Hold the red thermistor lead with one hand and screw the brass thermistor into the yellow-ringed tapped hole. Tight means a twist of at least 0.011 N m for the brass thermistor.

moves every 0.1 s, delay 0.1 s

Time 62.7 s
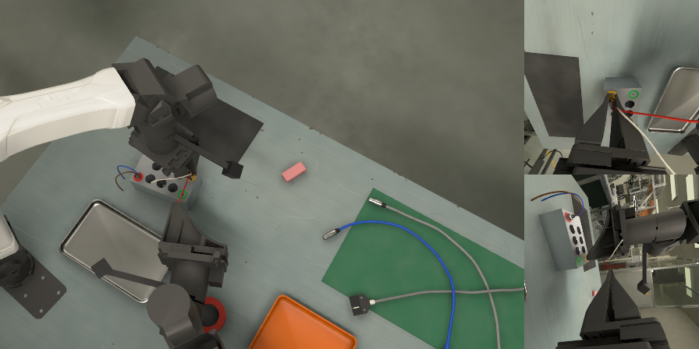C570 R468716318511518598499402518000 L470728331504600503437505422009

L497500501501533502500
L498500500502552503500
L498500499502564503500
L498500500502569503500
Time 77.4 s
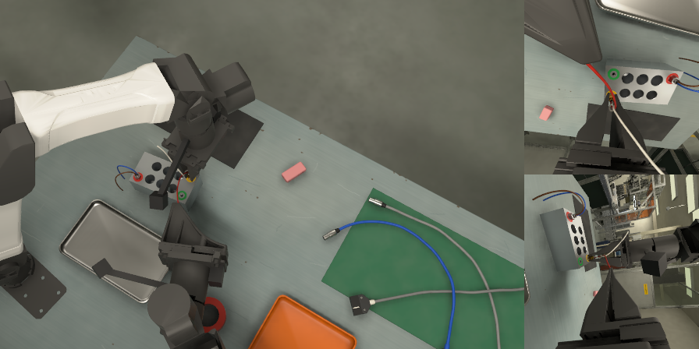C570 R469717318511517598499402518000 L470729331505600504422501563009

L500500501502538501513
L500500501501522501500
hold
hold
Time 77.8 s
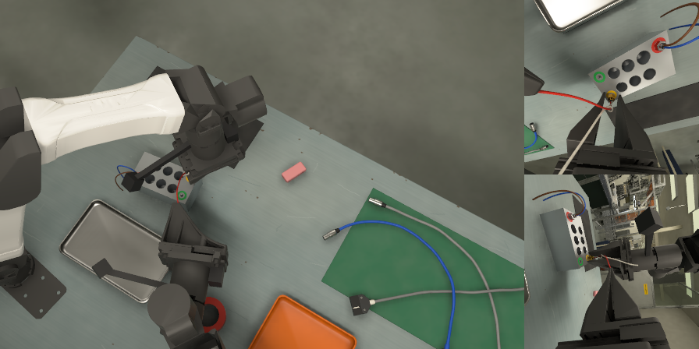C570 R469717318511517598499402518000 L470729331506600503460499592022

hold
hold
L499500500500482500500
L497499500499462499500
L498499500498445499500
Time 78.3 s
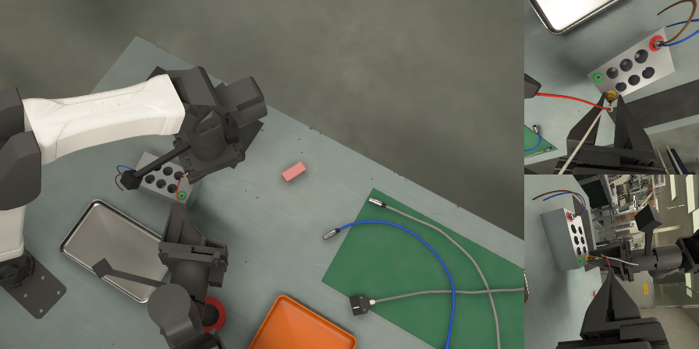C570 R469717318511517598499402518000 L470729332506600504460499592022

L498499501497435498500
L500499502497430497500
L499498501497429497500
L500498500497428497500
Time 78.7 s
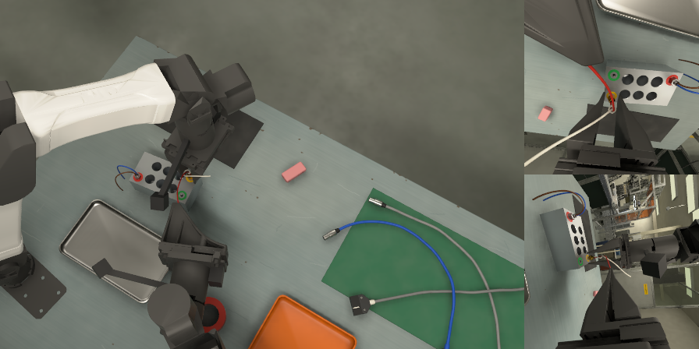C570 R469717318511517598499402518000 L469729332505600504410502544022

L500498499497429497500
L501498499497431497500
L501499499497436497500
L501499499498450498500
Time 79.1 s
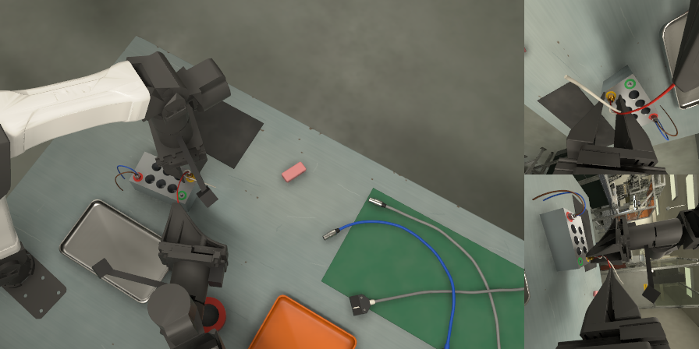C570 R469717318511517598499402518000 L470728331504600504407505462022

L500499501498465499487
L501499501499480499500
hold
L500499500500497499497
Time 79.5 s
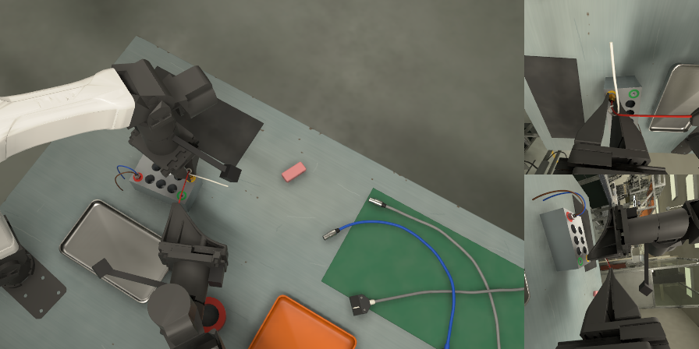C570 R469717318511517598499402518000 L470728331504600504435505424010

hold
hold
L500499499500502500500
L499500500501516501500
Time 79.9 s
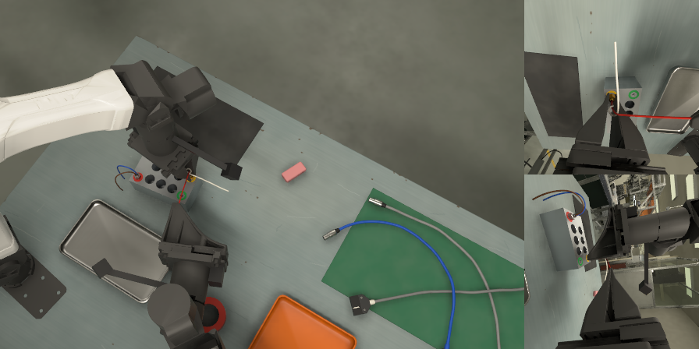C570 R469717318511517598499402518000 L470728331504600504437505422009

L498500500501534502500
L498500500501553503500
L499500499502564503500
L499500499502569503500
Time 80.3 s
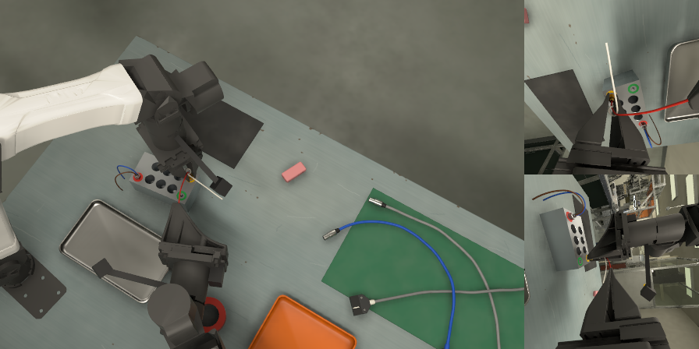C570 R469717318511517598499402518000 L469728331503600504411504455009

R501501500 L499500500502571502500
L499499500502572502500
L500499500503572502500
L500499500503570502500
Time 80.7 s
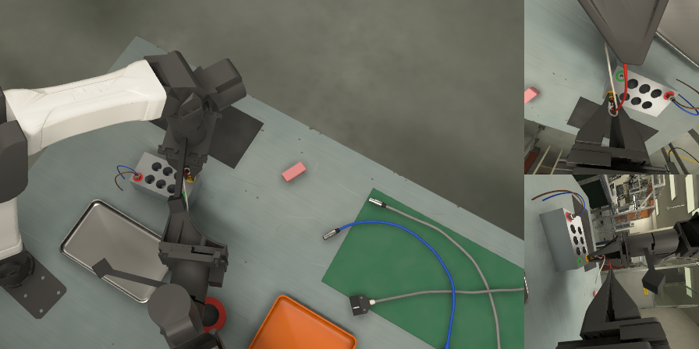C570 R469717318511517598500402517000 L470729331504600504403503525009

L501499500503564502500
L501500501502551501500
L501500501502538501513
L501499501501522501500
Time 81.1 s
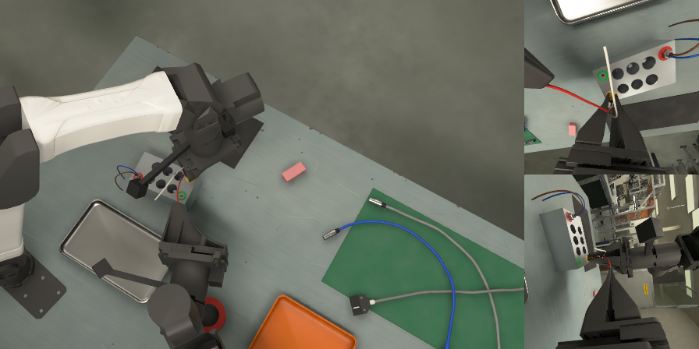C570 R469717318511517598500402517000 L470729331506600504453500588010

hold
L500500500
L500501500500498500500
L498501500499482500500
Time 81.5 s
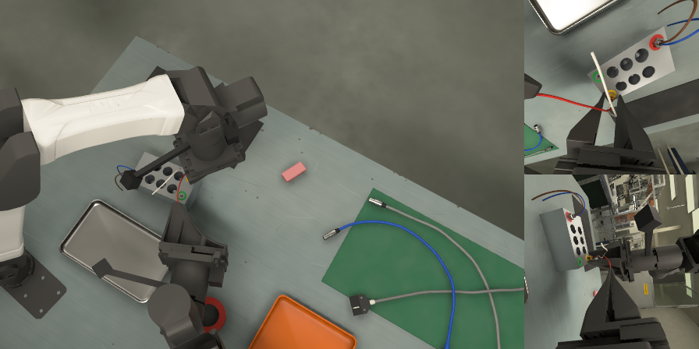C570 R469717318511517598500402517000 L470728332506600504464499593022

L496501500498464500500
L496500501498446499500
L498500502497435498500
L500498501497430497500
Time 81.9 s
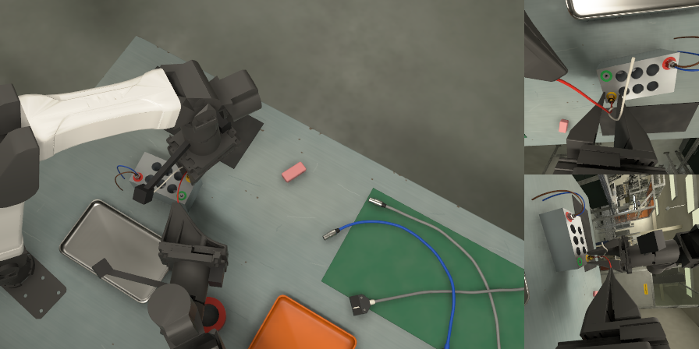C570 R469717318511517598500402517000 L469729332505600504428501569022

L501498501497429497500
L501498500497429498500
L500498500497429498500
L500498500497431497500
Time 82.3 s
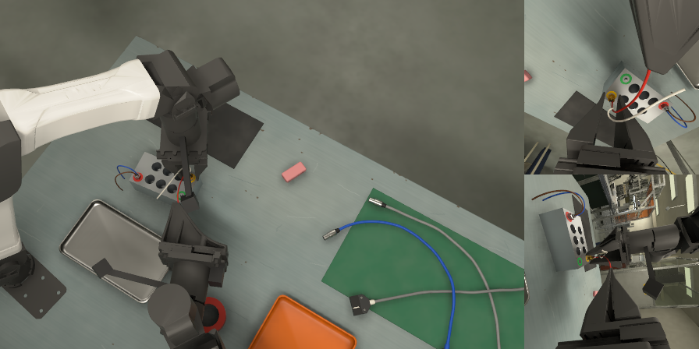C570 R469717318511517598500402517000 L470728331504600504400504492022

L501498499497436497500
L501499499498450498500
L500499501499464499487
L500499501500480499500
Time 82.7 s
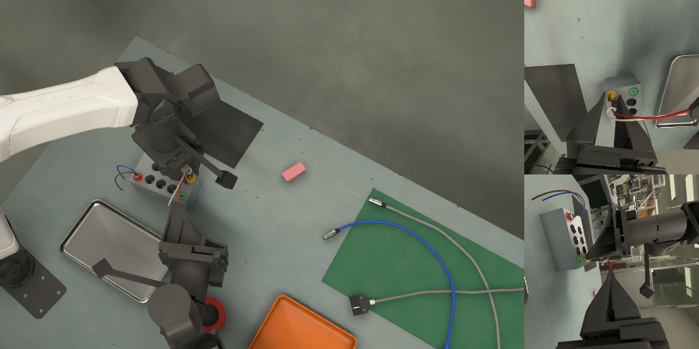C570 R469717318511517598500402517000 L470728331504600503429505430022

hold
L501499500500498499497
hold
hold
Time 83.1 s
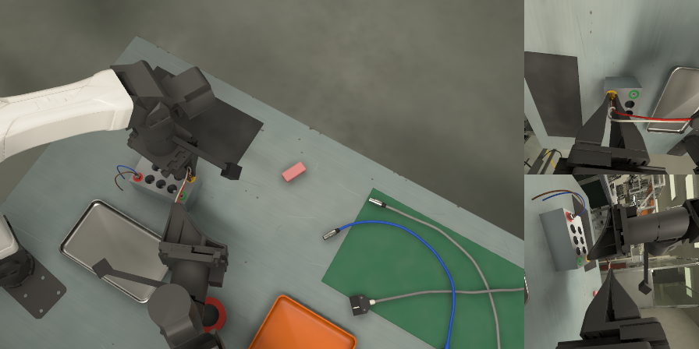C570 R469717318511517598500402517000 L470728331504600503437505422009

L501499500501502499500
L499500501501516501500
L498500501501534502500
R501502501 L498500499501553503500
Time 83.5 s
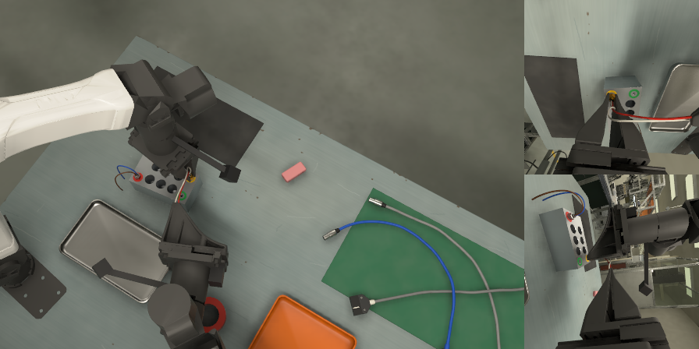C570 R469717318511517598500402517000 L469728331504600504431505428009

L499500499502564503500
L499500500502570503500
L499500500502572502500
L499500500502572502500
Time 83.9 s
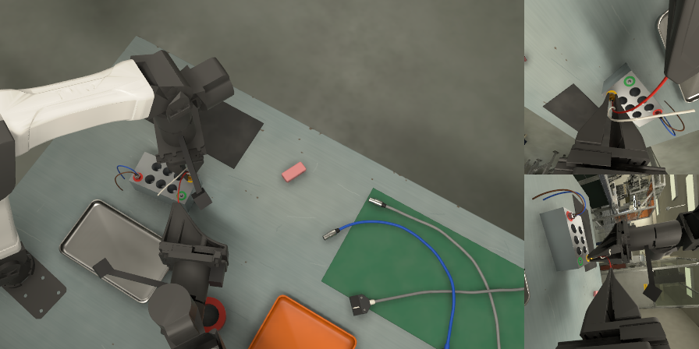C570 R469717319511517598499402518000 L469729331503600504402504483009

L500500500503572502500
L500500500503570502500
L501500500503565502500
L501500501502553502500
